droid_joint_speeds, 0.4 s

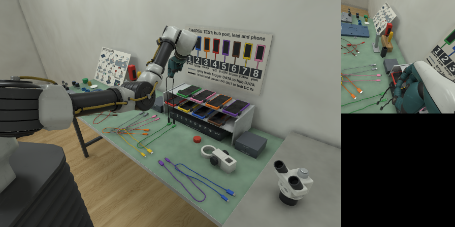R joints 65 28 58 44 -96 -18, 632 -395 1074, -7 24 -97, 96 27 -1, 0, tips 17 38 107, 20 51 108, 7 45 63, -10 43 56, -22 42 51. Torso joints 359. Base. Camera -282 -552 1442, 84 15 -52, 15 -99 -4

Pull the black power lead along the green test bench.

[0.20, -0.03, -0.43, 0.06, -0.02, -0.50, 1.00, 0.000, 0.000, 0.000, 0.000, 0.000, 0.000, 0.000, 0.000, 0.000, 0.000, 0.000, 0.000, 0.000, 0.000, 0.000, 0.000, 0.000, 0.000, 0.000]
